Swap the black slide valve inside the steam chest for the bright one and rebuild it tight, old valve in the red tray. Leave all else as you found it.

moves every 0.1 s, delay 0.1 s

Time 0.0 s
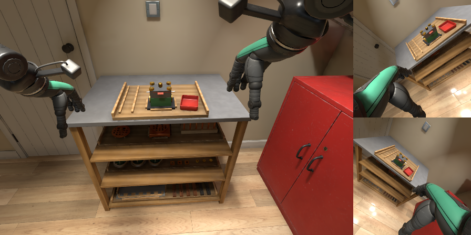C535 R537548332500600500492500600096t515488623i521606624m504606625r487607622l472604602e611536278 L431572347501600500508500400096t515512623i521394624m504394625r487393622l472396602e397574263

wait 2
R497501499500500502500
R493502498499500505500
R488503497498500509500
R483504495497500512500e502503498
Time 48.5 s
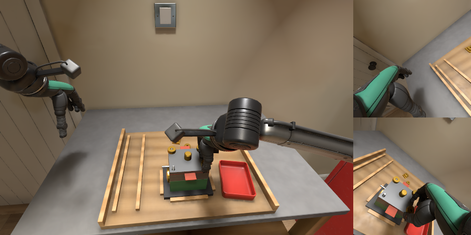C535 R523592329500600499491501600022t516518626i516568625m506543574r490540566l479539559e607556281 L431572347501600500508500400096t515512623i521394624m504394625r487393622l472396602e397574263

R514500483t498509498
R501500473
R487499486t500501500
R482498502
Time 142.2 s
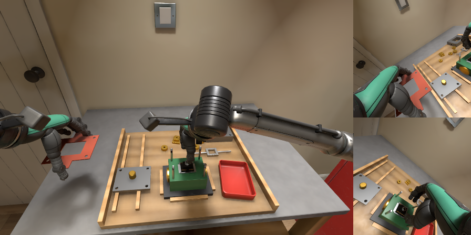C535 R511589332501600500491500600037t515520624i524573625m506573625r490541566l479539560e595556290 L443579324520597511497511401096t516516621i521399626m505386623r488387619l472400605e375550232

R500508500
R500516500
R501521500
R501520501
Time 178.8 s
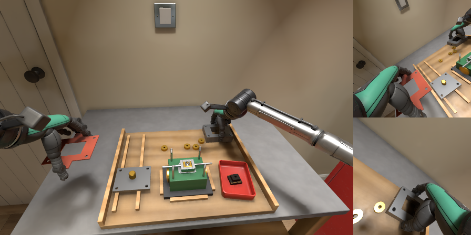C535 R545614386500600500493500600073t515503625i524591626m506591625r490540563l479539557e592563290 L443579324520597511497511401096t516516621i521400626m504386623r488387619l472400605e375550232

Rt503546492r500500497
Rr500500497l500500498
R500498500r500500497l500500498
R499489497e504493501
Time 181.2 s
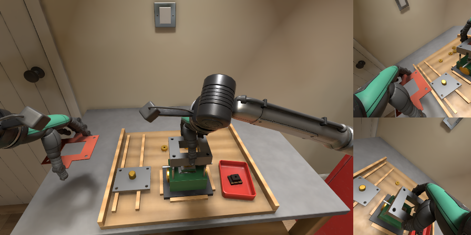C535 R511584332500600500492500600073t514503625i523591626m506591625r490543556l478542551e595555290 L443579324520598510497511401096t515516621i521400626m504386623r488387619l472400605e375550232

R499498499
R499500500
R499502500
R499502499
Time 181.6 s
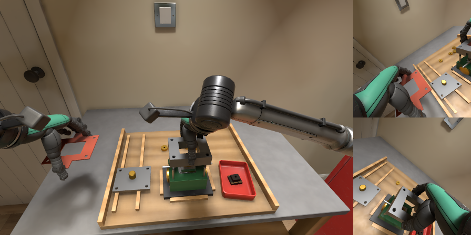C535 R511585332500600500492500600073t514503625i523591626m506591625r490543556l478542551e595556290 L443579324520597511497511401096t515516621i521400626m504386623r488387619l472400605e375550232

R500502498
R500501499
R500502499t504546492 Lt497490502
R500502500
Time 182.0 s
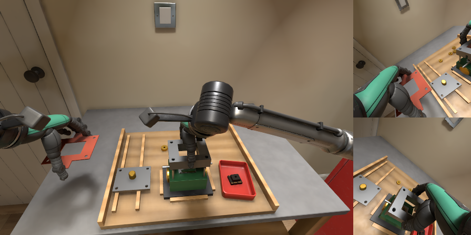C535 R510588332500600500491500600073t514503625i523591626m506591625r490543556l478542551e595557290 L443579324520597511497511401096t515516621i521400626m504386623r488387619l472400605e375550232

R500502500
R500502500
R500502500
R500502500
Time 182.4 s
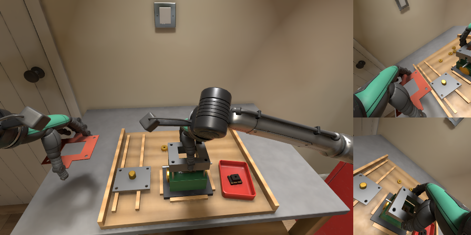C535 R510590332500600500491500600073t514502625i523591626m506591625r490543556l478542551e595558289 L443579324520597511497511401096t516515621i521400626m504386623r488387619l472400605e375550232

R500503500
R500502500
R500502499
R500502499
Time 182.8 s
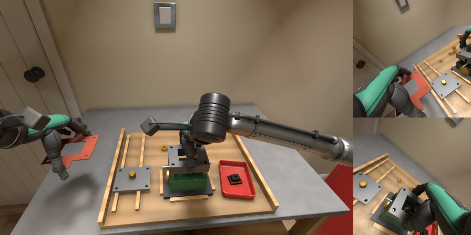C535 R510593332500600500491500600073t514503625i523591626m506591626r490543556l478542551e595559289 L443579324520597511497511401096t516515621i521400626m504386623r488387619l472400605e375550232

R500502500
R500501500e501499500
R500501500e501499500
R500501500
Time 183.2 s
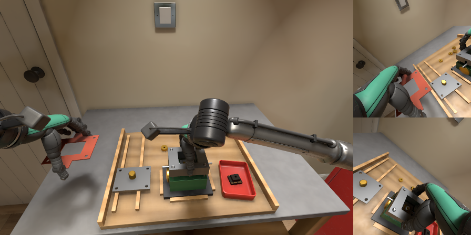C535 R510595332500600500491500600073t515503625i523591626m506591626r490543556l478542551e595559288 L443579324520597511497511401096t516515621i521400626m504386623r488387619l472400605e375550232

R500502500
R500502500
R500503500
R500502500
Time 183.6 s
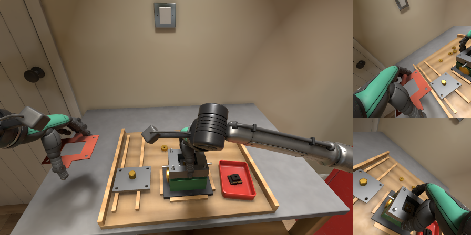C535 R510597332500600500491500600073t515502625i523591626m506591626r490543556l478542551e596560288 L443579324520597511497511401096t516515621i521400626m504386623r488387619l472400605e375550232

R500502500
R500501500
R500500500
R500502499t502535496i499484500m500483498
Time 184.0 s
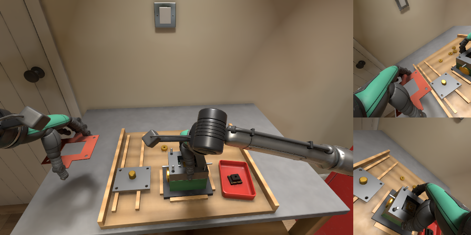C535 R510599332500600500491500600073t515502625i523591626m506591625r490543556l478542551e596561288 L443579324520597511497511401096t516515621i521400626m504386623r488387619l472400605e375550232

Rt500512500i500494500m500494499
Rt500499500i500501500m500501500
R500500500500500500500t500499500i500501500m500501500
Rt500499500i500502500m500502500
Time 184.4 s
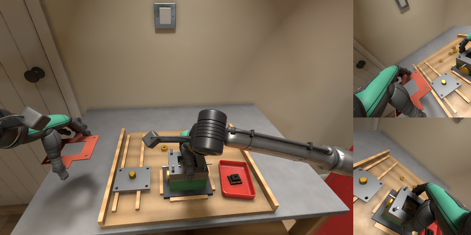C535 R510599333500600500491500600077t514500624i524592626m506592625r490543556l478542551e596561288 L443579324520597511497511401096t516515621i521400626m504386623r488387619l472400605e375550232

Rt500499500i500502500m500502500
Rt500495500i500506500m500506500r500499501l500499501
Rt501494500m500506500r500500503
Rt501496500i500504500r500499504l501498505
Rm500502500r500497504l501499504
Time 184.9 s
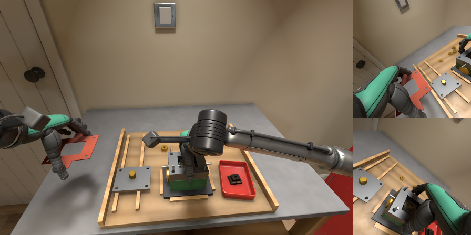C535 R510599332500600500491500600090t515494624i524599626m506599625r490543558l478541552e596561288 L443579324520597511497511401096t516515621i521400626m504386623r488387619l472400605e375550232

Rr500498506l501499506
Rr500500504
Rr500501503l500499503
Rr500500502
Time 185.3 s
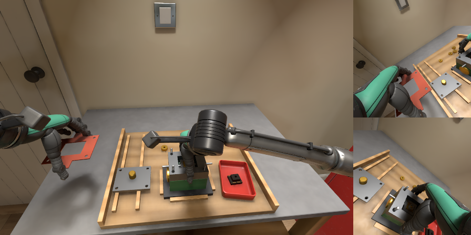C535 R510599332500600500491500600091t515493624i524600626m506600625r490541564l479539558e596561288 L443579324520597511497511401096t516515621i521400626m504386623r488387619l472400605e375550232

Rl500500501
hold
R500495500
R500485500
R502476500 L505500500
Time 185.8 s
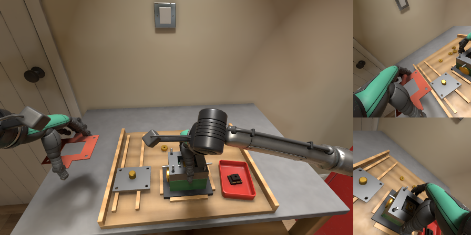C535 R510597333500600500492500600091t515493624i524600626m506600625r490540566l479539559e596560288 L443579324520597511497511401096t516515621i521400626m504386623r488387619l472400605e375550232

R506473500 L518501502
R516473502 L534502503500500501500
R532477505 L548503505
R545482506 L556504506500500502500
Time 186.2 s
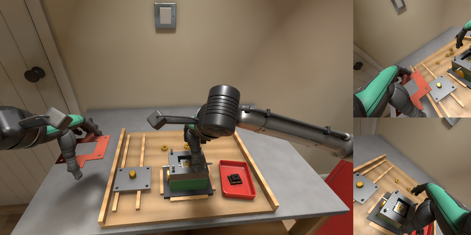C535 R517586334500600501492499600091t515493624i524600626m506600625r490540566l479539559e601556286 L455580325519598510497511401096t516515621i521400626m504386623r488387619l472400605e380558244

R552488506e538486469 L558504506e535523554
R554491507 L558504506500500502500e538517552
R554493507 L557504506e542513548
R554494507 L557504505499500501500e546511544
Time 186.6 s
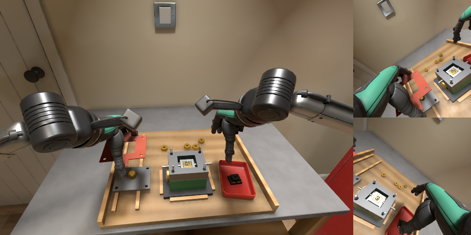C535 R539582336500600500491499600091t515493624i524600626m506600625r490540566l479539559e615551272 L478582328516598510497511401096t516515621i521400626m504386623r488387619l472400605e395566266

R554494507 L557504506499501501500e548507539
R554494507 L557505506500501502500e550504534
R553493507500499499500 L557505506e551502530
R548494507 L551508504500500501500e545501522
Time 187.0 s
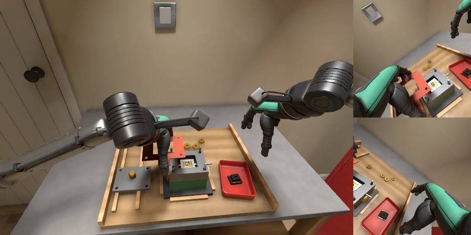C535 R561580339500600500491500600091t515493624i524600626m506600625r490540566l479539559e625546256 L502584331514599509496510401096t516515621i521400626m504386623r488387619l472400605e415568280

R537496505 L535517503
R524496503 L518519502
R510498501 L506513500501500500500
hold
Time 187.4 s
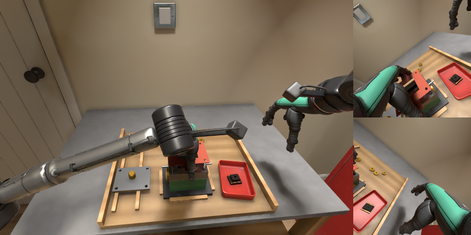C535 R572579341500600500490500600091t515493624i524600626m506600625r490540566l479539559e627543250 L512590332513599509496509401096t516515621i521400626m504386623r488387619l472400605e424570283

hold
R500500500
L500501500
L500503500
L499504500501500501500
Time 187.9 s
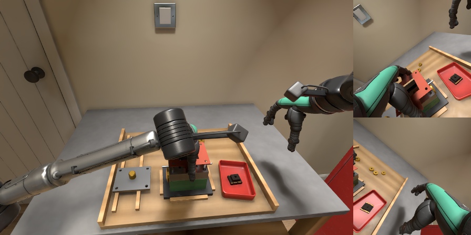C535 R572579341500600500491500600091t515493624i524600626m506600625r490540566l479539559e627543250 L512591331513599509496510401096t516515621i521400626m504386623r488387619l472400605e424570283

L499504500
L500503500
L500502500
L500502500t495491502m501511502r501510503
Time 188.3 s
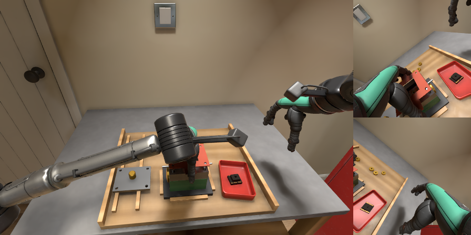C535 R572579341500600500491500600091t515493624i524600626m506600625r490540566l479539559e627543250 L512593332512599510496511401096t516515621i521400626m504386623r488387619l472400605e424571283

L500503500
L500503500
hold
hold
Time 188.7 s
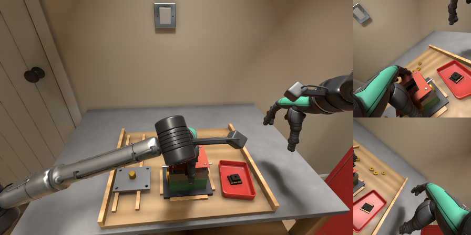C535 R572579341500600500491500600091t515493624i524600626m506600625r490540566l479539559e627543250 L512594332512599510496511401096t515516621i521400626m505386623r488387619l472400605e424572282

hold
L500501499499500500500
L500503499498500500500
L500505500
L500506500499500500500
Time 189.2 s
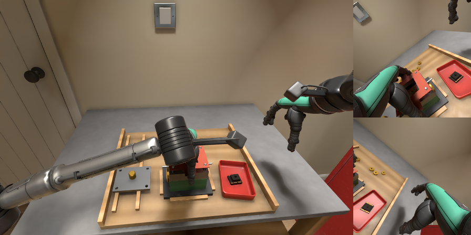C535 R572579341500600500491500600091t515493624i524600626m506600625r490540566l479539559e627543250 L512595332512599508496509400096t515516621i521400626m505386623r488387619l472400605e424572282

L500507499
L500508499
L500507499t497490502
L500505499
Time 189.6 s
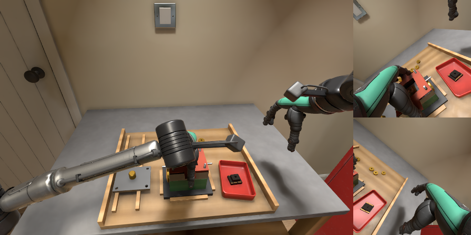C535 R572579341500600500491500600091t515493624i524600626m506600625r490540566l479539559e627543250 L512598332512599508496508400096t515516621i521400626m505386623r488387619l472400605e424573282

hold
hold
Lt498493501i500503501m501509502r500508503
Lt499498501i500501501m500503501r500503501
Lt500501500i500500501m500499500r500499500
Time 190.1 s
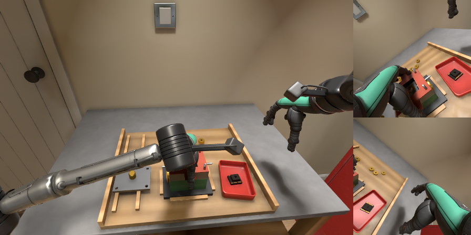C535 R572579341500600500491500600091t515493624i524600626m506600625r490540566l479539559e627543250 L512599332512599508496509400096t516515621i521399626m505385623r488386619l472400605e424574281

Lt500501499i500499500m500499499r500499499l500499499
Lt500500499m500498498r500498499l500498499
Lt500502498i500498499m500498498r500498498l500497498
L500500500t500505497i500494497m500496496r500496496l499493496
